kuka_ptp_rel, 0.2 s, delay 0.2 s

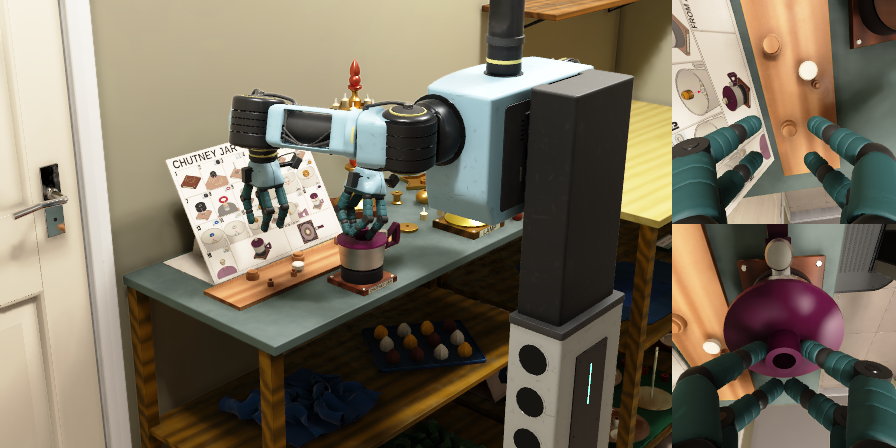R joints 56 27 -73 112 -115 83 81, 382 19 120, 1 30 -95, -100 5 1, 26, tips 18 -21 130, 19 21 130, -19 8 127, -19 -8 127. L joints 92 24 -106 75 -84 75 -143, 549 119 131, 1 -1 -100, -98 21 -1, 38, tips 18 27 131, 19 -27 131, -19 -27 131, -19 27 131. Torso joints 737. Base. Camera -919 1446 887, 64 -67 -36, -73 -69 -1

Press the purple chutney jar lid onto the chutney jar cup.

R: PTP_REL {A1 1.42, A2 -0.14, A3 1.33, A4 0.98, A5 1.75, A6 1.85, A7 0.85}
R: GRIP(32.1)
R: SET_thumb({thumb_x 0.0, thumb_y 2.0, thumb_z 0.0})
R: SET_index({index_x 0.0, index_y 0.9, index_z -0.1})
R: SET_middle({middle_x 0.0, middle_y 9.0, middle_z 2.0})
R: SET_ring({ring_x 0.0, ring_y -8.0, ring_z 2.0})
L: PTP_REL {A1 0.01, A2 0.04, A3 -0.01, A4 0.09, A5 -0.02, A6 -0.02, A7 0.05}
L: GRIP(37.9)
